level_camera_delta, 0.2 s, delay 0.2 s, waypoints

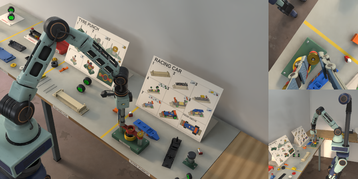R -39 1302 1222, 0 100 0, -20 0 98, 30. Base. Camera 1414, 1 67 74, 100 -2 0

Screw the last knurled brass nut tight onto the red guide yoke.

R499501500500508500511 B500500500
